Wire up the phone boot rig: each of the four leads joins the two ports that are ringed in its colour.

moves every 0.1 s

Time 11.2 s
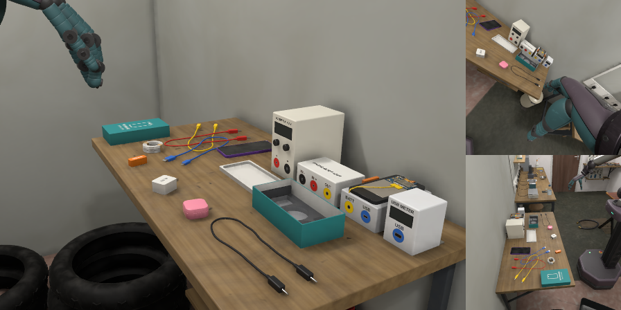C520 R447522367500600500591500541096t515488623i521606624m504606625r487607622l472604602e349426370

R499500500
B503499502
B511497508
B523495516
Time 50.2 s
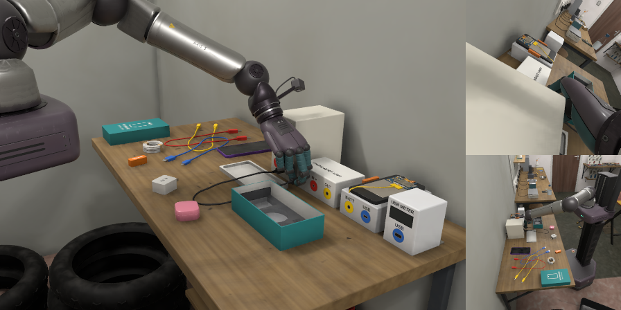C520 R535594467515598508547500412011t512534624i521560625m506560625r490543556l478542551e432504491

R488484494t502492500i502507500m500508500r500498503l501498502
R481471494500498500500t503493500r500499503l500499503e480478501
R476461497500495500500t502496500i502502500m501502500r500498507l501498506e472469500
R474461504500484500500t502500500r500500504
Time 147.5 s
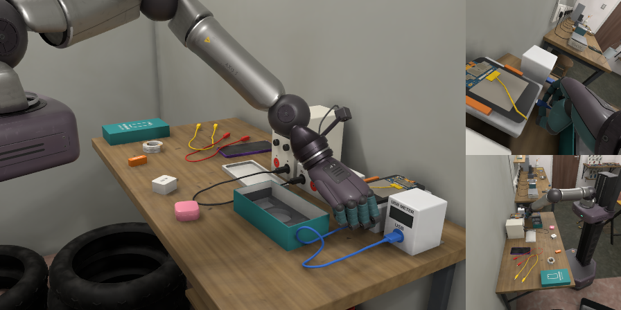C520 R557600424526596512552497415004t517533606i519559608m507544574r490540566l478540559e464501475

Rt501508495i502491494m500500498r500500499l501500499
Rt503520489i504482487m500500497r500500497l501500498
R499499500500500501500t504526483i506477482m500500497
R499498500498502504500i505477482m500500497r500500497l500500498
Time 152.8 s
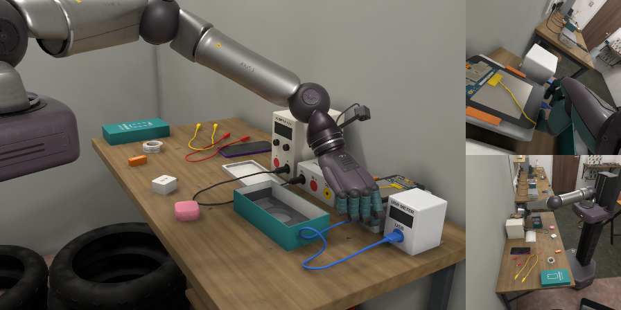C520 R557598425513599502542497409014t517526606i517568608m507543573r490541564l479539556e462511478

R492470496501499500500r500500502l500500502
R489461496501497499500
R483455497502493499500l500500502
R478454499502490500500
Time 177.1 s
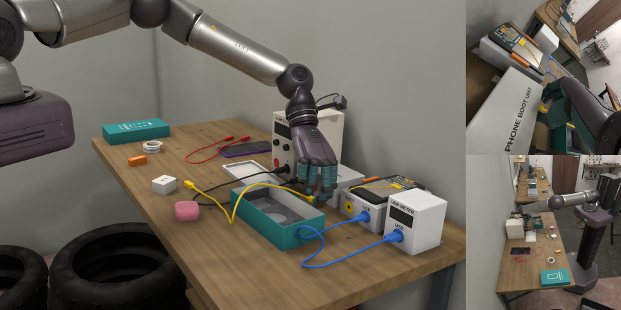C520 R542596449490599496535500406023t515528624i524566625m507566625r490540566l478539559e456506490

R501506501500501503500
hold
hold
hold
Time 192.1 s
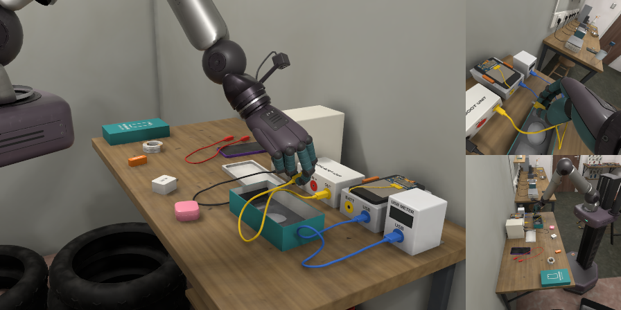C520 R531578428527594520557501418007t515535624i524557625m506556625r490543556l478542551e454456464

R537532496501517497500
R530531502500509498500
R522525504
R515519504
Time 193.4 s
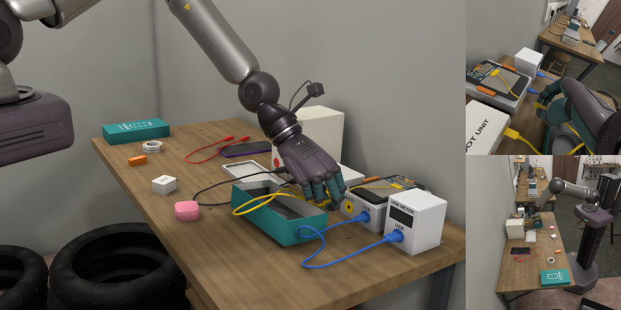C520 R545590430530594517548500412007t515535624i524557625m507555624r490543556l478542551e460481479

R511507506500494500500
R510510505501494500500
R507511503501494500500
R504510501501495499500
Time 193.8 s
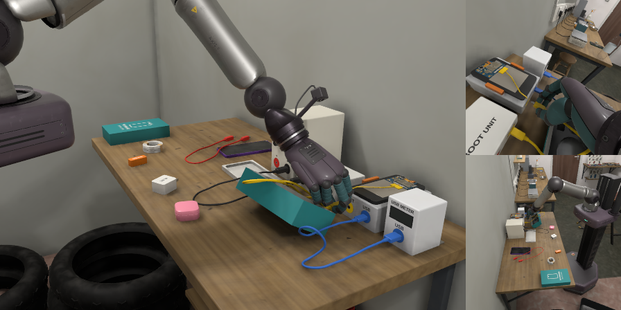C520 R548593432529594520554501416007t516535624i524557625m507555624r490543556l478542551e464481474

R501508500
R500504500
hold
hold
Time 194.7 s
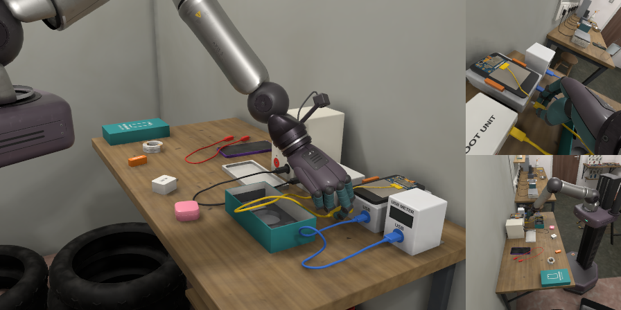C520 R549595432525595518555501416007t515535624i524557625m507556625r490543556l478542551e464485476

R503497503490506516500
R503496502490506515500
R503497502491505514500
R502498501494503509500
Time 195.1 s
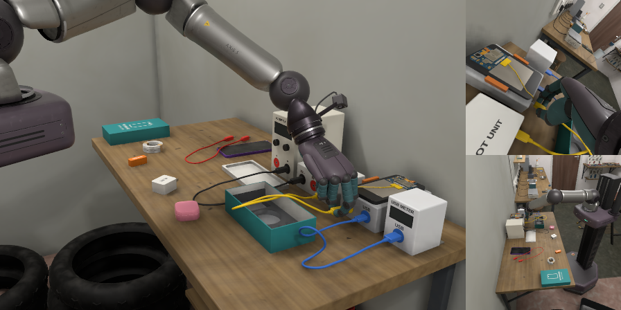C520 R549595432508600505549500413007t515535624i524557625m507556625r490543556l478542551e460499486

hold
R499499499
hold
hold
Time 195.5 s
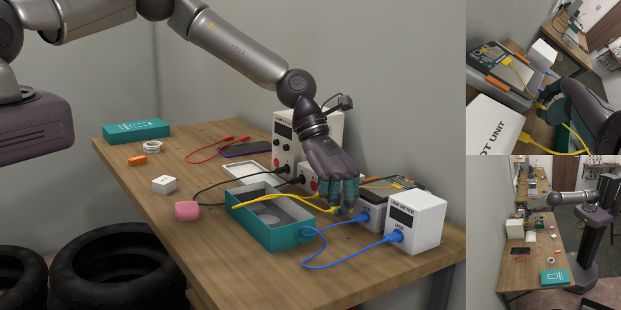C520 R549595432504600502548500412007t515535624i524557625m507556625r490543556l478542551e460501486

hold
R499499499502499497500
R499498499503498494500
R500498500503498494500
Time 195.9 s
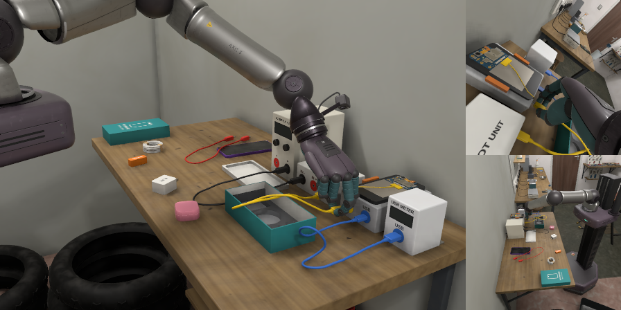C520 R549594432508600504549500413007t515535624i524557625m507556625r490543556l478542551e460500486

R502498501
R503500501
R503500501
R502500501
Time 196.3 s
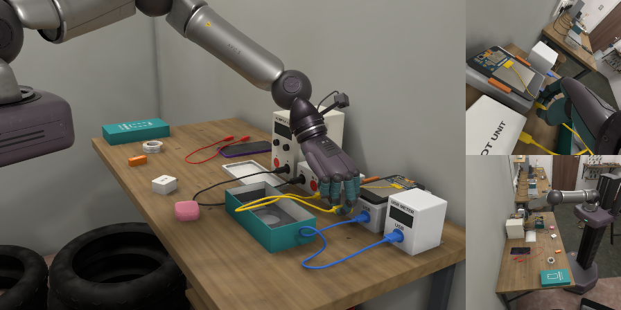C520 R550594433510599505550500413007t515535624i524557625m507556625r490543556l478542551e460499486

R502499501
hold
hold
R503500502500501500500t505525490i497488495m498488494
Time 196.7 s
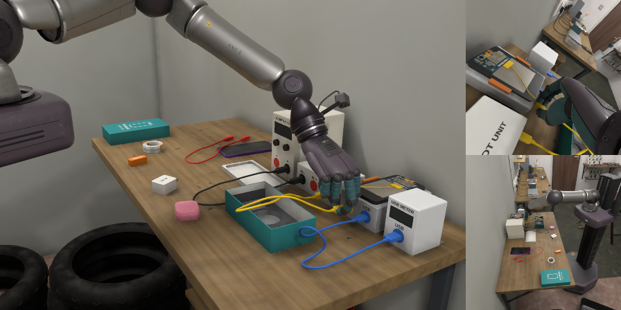C520 R551594433510599505549500413007t514535624i524557625m507556625r490543556l478542551e460499486

R505500503500502500500t506530486i497485493m498485492
R506500505t506531486
R506500505500502499500
hold
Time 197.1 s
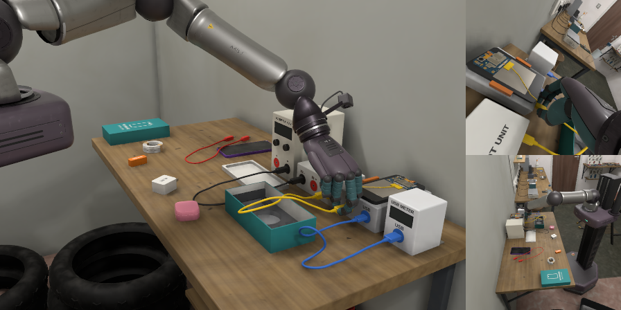C520 R551595433509599504547499412006t513535624i525556624m506556625r490543556l478542551e460501486

R504500505
hold
Rt508532485i496486494
hold
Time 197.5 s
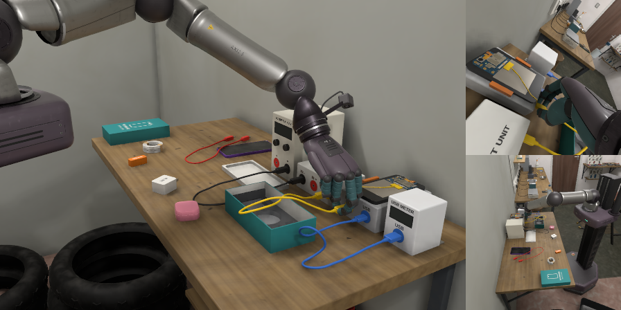C520 R551595433510599504546499411006t513535624i524556624m506556625r490543556l478542551e460502486

Rt509537481i496483492m499482490
R505499505501501500500t511545472i495477488m499477486
R507499507501502500500t511546470i494476488m499476485
R508499509501503499500m498476485
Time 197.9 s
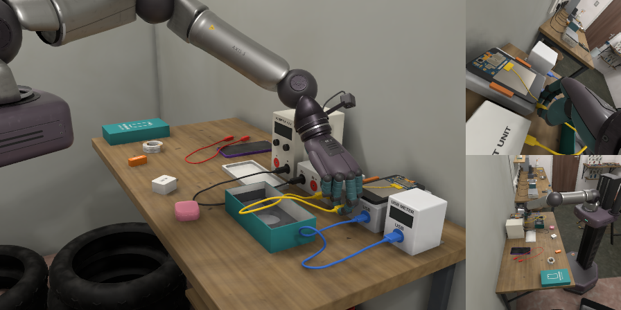C520 R552594434509600504544500410005t512536623i524556625m505556625r490543556l478542551e460502486

R509499509501504499500t512546470
R510499509501504499500i495476487
R511500510501503499500t510546470m498476485
hold
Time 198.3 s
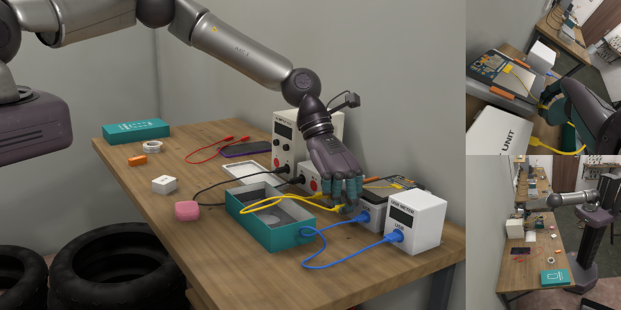C520 R553594434509600504539500408005t510537623i523556625m506557625r490543556l478542551e461505486

R509500509501500498500
R507499508
hold
hold
R502499503t506526489i498488495m499487493
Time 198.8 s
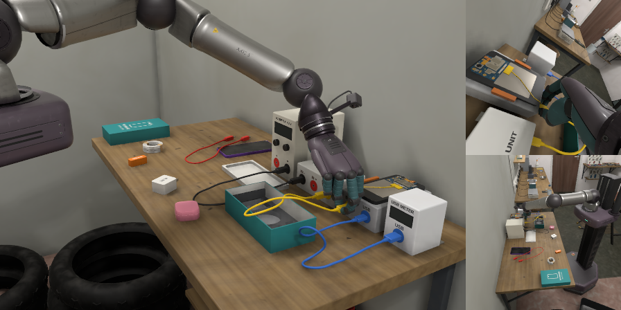C520 R553594434509599504538500408005t510537623i523556625m507557625r490543556l478542551e461506486

R498500499t501500500i500499500m500499500
R497500498t500498500i500502500m500502500
R497499498t500496500i500504500m500504500
R494493497t501493500i500507500m500507500r500499502l500499501
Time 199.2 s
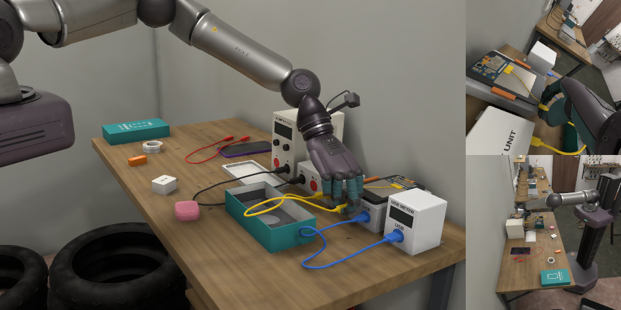C520 R553594434510599504539500408011t510534623i523559625m507560626r490543556l478542551e460504487

R489484496t503493501i500508500m500507500r500496503l500498505
R483471499t504496501i501505500m499503500r500499505l500499504
R479459505i501501500r500499504l501498504e477472512
R476453516500499500500t502501500r500501505l501499504
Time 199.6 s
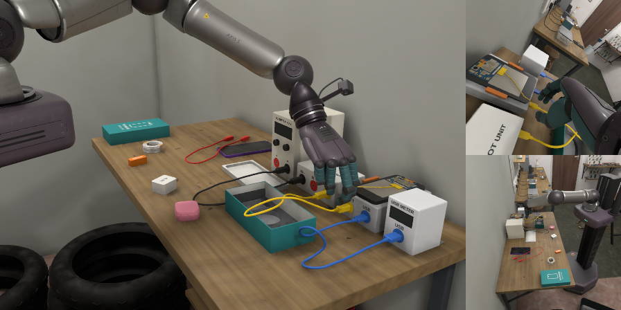C520 R548586434510599505540500408023t514528624i524565625m506565626r490541560l478540555e456497489

R473453526500497501500t501501500r500499505l501499504
R467462536499495501500
R461472543499494501500r500500502
R457483546499493501500r500500501l500500501
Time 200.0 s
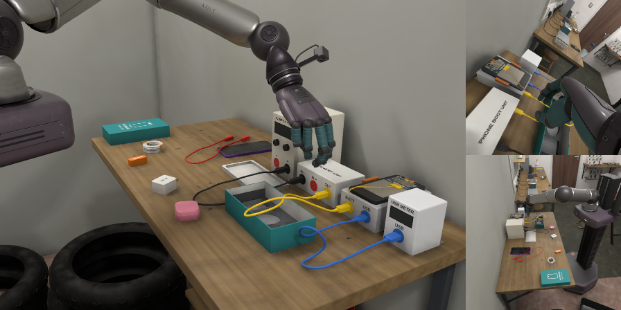C520 R537572445510599504544500410021t515529624i524564625m506565625r490540565l479539559e440486495

R455490548500493502500
R455495548500492502500
R456497550499492502500
R460499552499492501500
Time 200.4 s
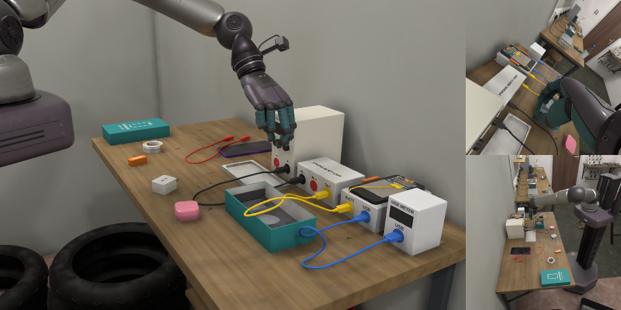C520 R521569462508600505552500415021t515529624i524564625m506565625r490540566l479539560e421482500

R464500555499492501500e451505510
R470500558500492502500e458508508
R477500561500492502500e466510506
R484500563500492502500
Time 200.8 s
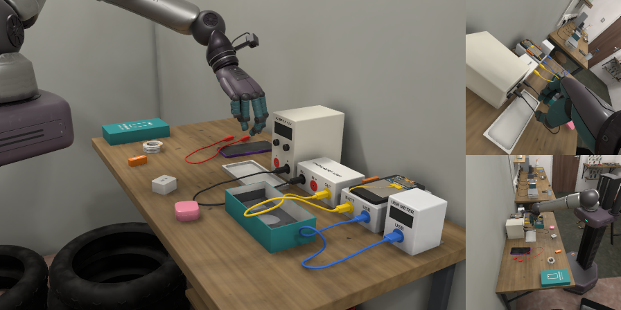C520 R509569482506600504560500420021t515529624i524564625m506565625r490540566l479539560e405484502

R490500564499492501500
R497500565499492501500
R502500566500492501500
R505500566500492501500
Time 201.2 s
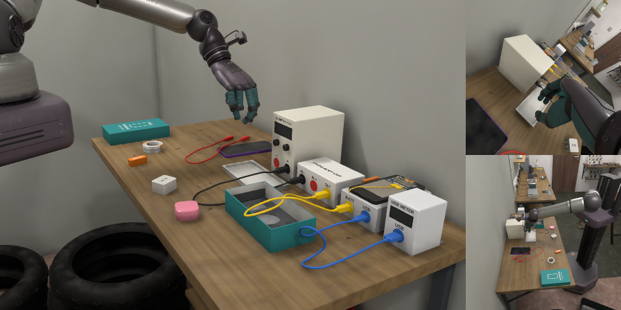C520 R506570506504600503568499426021t515529624i524564625m506565625r490540566l479539560e401489504

R507502565500492501500
R507505565500492501500
R506509564499492502500
R503515562500492501500
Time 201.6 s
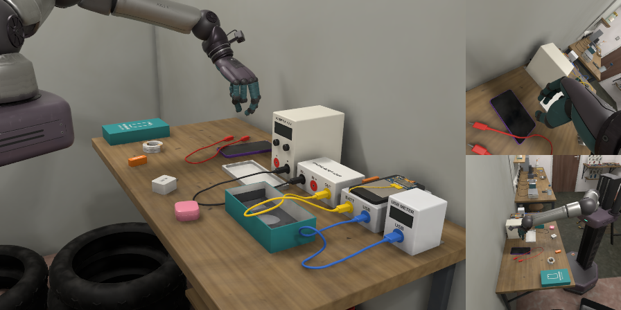C520 R507571529503600502574500433021t515529624i524564625m506565625r490540566l479539560e407496505

R500520558500494501500
R496526549
R494528538500498500500
R494526526
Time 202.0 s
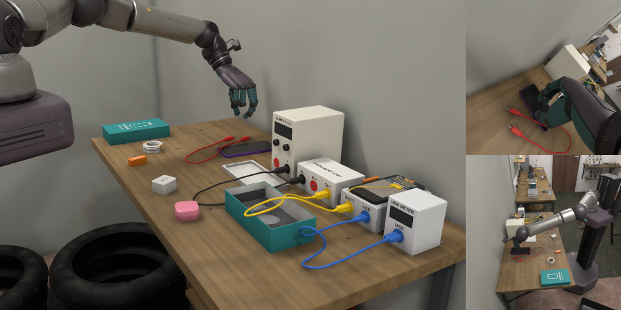C520 R506580548502600501578499437021t515529624i524564625m506565625r490540566l479539560e416506506

R494521518501499500500
R496513509
hold
hold
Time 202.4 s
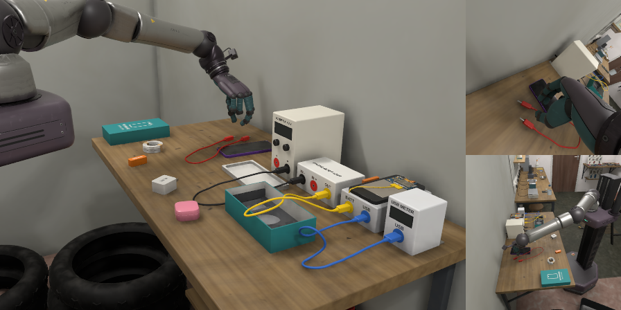C520 R504586553502600502578500438021t515529624i524564625m506565625r490540566l479539560e418511506

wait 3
R501498499
hold
R501498498
hold
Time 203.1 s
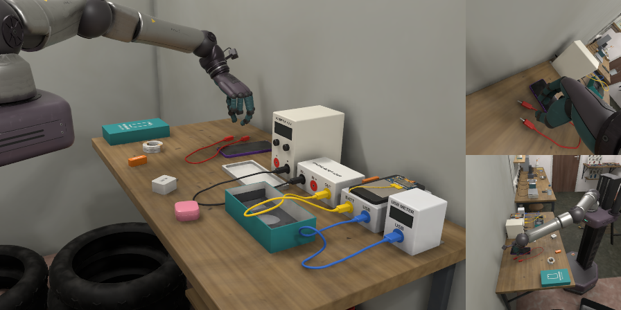C520 R505585553502600502578500438021t515529624i524564625m506565625r490540566l479539560e419511506

hold
hold
R503505500500499500500
R506511502500498500500
R510519503500497500500
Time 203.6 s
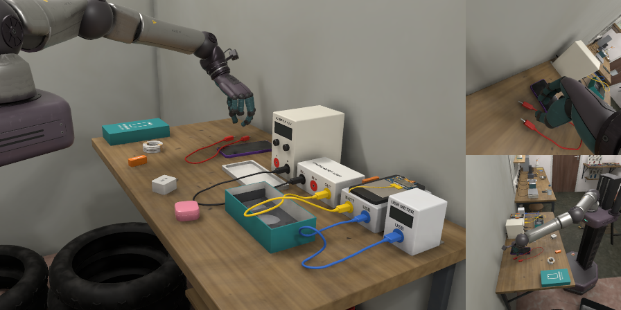C520 R506587553502600502579500439021t515529624i524564625m506565625r490540566l479539560e420513506

R510524503501496500500
R509525502501496500500
R505523501
R503517500
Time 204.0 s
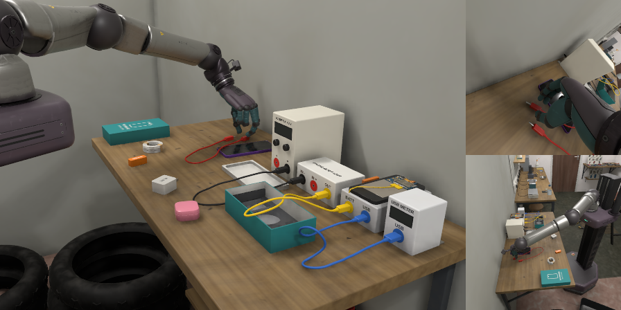C520 R509595555502600502581500442021t515529624i524564625m506565625r490540566l479539560e425519505

R501512499
R500506499
hold
hold
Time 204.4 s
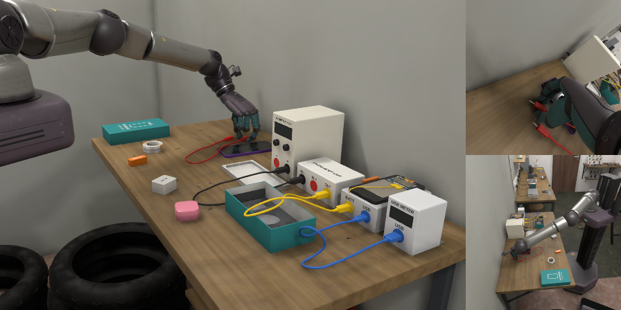C520 R509599555502600503582500442021t515529624i524564625m506565625r490540566l479539560e426521504

hold
R500500499t500504500i500496500m500495500
hold
Rt500504500i500496500m500495500
Rt500504500i500496500m500495500
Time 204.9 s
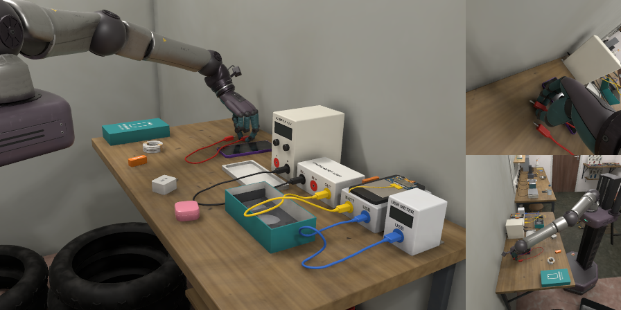C520 R509599555502600503582500442013t515532624i524561625m506560625r490540566l479539560e427521504

Ri500496500m500495500
R500498498t500504500i500495500m500495500
R500492498t500501500i500499500m500499500e498500501
R499482497t501510497i499497499m500496498r500500499l500500499
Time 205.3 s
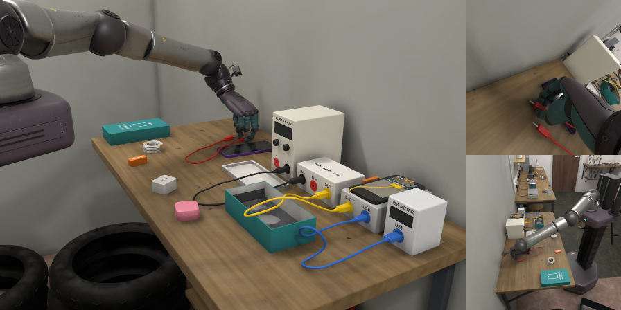C520 R509598555502600503582500442010t515533625i524558626m506557626r490540566l479539560e426521504

R499468492t502519493i498493497m500492495r500500497l501500497
R498456487500501500500t503523491i498490496m500489494
R497447480501503499500r500500497l501501497
R496442475502504498500t502522492i498489496m499488495r500500497l501501497
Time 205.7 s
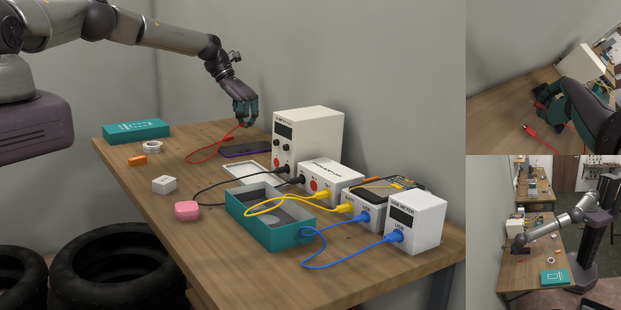C520 R509585551502600503581500441007t515536624i524557625m507557625r490540563l479539557e419511506

R495441469504506497500
R495443465504508496500r500500497l500500498e468460498
R494450457504509496500m498488494r500500497l500500498e467464496
R493458451504510496500e467467494
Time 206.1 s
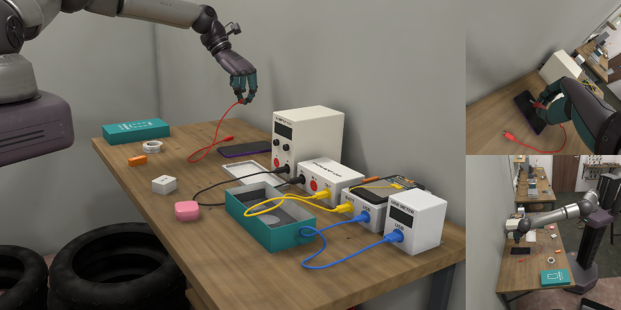C520 R507566540507599508576500435007t515536624i524557625m507557626r491540559l479540554e408496505

R491467443505509495500e467469493
R490475439504509495500r499501498l500501499e468474492
R490484435504509495500
R490490434504510495500
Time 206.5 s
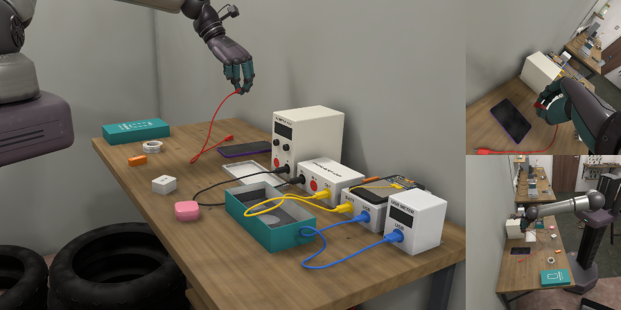C520 R505556520513598513568500427007t515536624i524558625m505557626r490541557l479541552e396485502

R491496433504510495500r500502499l500501499
R491501433503510495500
R493509434503509495500
R496518438503509495500
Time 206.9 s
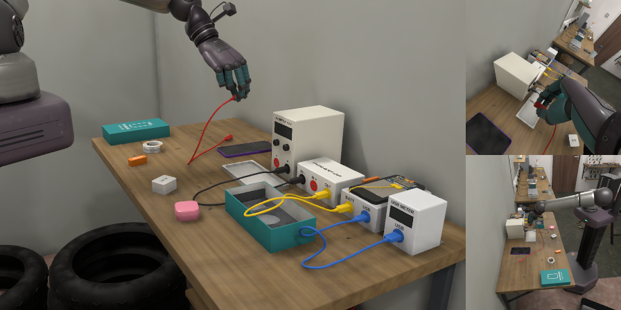C520 R503556497521597516559500419007t515536624i524558625m505557626r490542556l478542551e390480499

R502531446503509495500
R508543458503509494500
R513552474502508495500
R516554488502506496500e523541515
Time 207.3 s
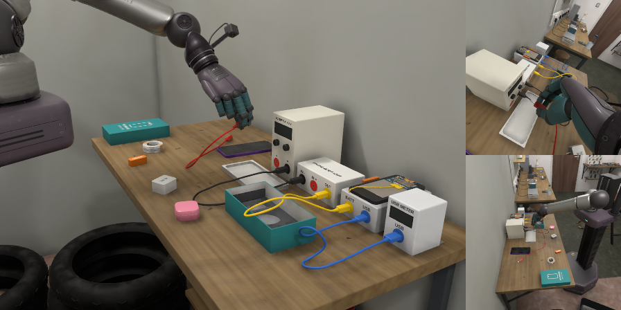C520 R506569482529594517550500414007t515536624i524558625m505557626r490543556l478542551e394485502

R516550498
R515543502
R511533503
R508524503
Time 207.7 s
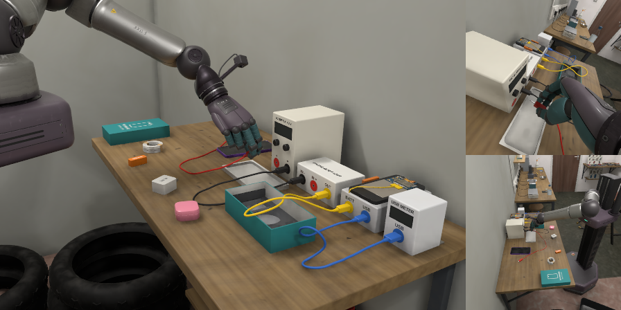C520 R511585482531594517548500412007t515536624i524558625m505557626r490543556l478542551e401497506

R504514502
R502506500
hold
hold
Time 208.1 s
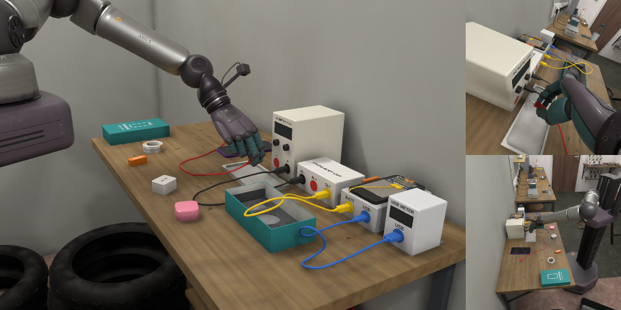C520 R512589483531594517548500412007t515536624i524558625m505557626r490543556l478542551e403500506

hold
R504502501498499503500t501521492
R508506503496498507500
R512509505494497511500
R514510506492496513500
